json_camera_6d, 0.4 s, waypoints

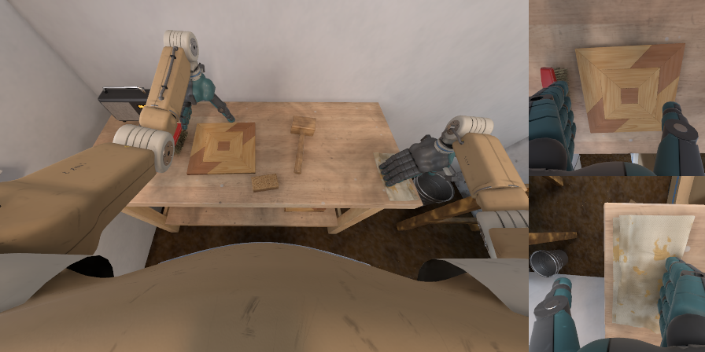R 623 -15 754, 9 47 88, -100 6 7, 156, tips 0 -96 180, 43 93 183, 14 93 183, -14 93 183, -43 93 183. L -238 -247 741, 0 48 88, 100 1 0, 156, tips 0 97 180, 43 -93 183, 14 -93 183, -14 -93 183, -43 -93 183. Camera 1571, 0 -48 -88
{"right": {"position": [0.623, -0.015, 0.754], "rotation": [0.020, 0.882, -0.471, -0.996, 0.059, 0.070], "gripper": 0.156, "thumb": [0.000, -0.096, 0.180], "index": [0.043, 0.093, 0.183], "middle": [0.014, 0.093, 0.183], "ring": [-0.014, 0.093, 0.183], "little": [-0.043, 0.093, 0.183]}, "left": {"position": [-0.238, -0.247, 0.741], "rotation": [0.009, -0.878, 0.478, 1.000, 0.008, -0.004], "gripper": 0.156, "thumb": [0.000, 0.097, 0.180], "index": [0.043, -0.093, 0.183], "middle": [0.014, -0.093, 0.183], "ring": [-0.014, -0.093, 0.183], "little": [-0.043, -0.093, 0.183]}}

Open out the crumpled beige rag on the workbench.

{"right": {"position": [0.579, -0.024, 0.762], "rotation": [0.216, 0.860, -0.463, -0.971, 0.238, -0.013], "gripper": 0.156, "thumb": [0.000, -0.096, 0.180], "index": [0.043, 0.093, 0.184], "middle": [0.014, 0.093, 0.184], "ring": [-0.014, 0.093, 0.184], "little": [-0.043, 0.094, 0.183]}, "left": {"position": [-0.238, -0.247, 0.742], "rotation": [0.009, -0.878, 0.478, 1.000, 0.008, -0.005], "gripper": 0.156, "thumb": [0.000, 0.097, 0.180], "index": [0.043, -0.093, 0.183], "middle": [0.014, -0.093, 0.183], "ring": [-0.014, -0.093, 0.183], "little": [-0.043, -0.093, 0.183]}}
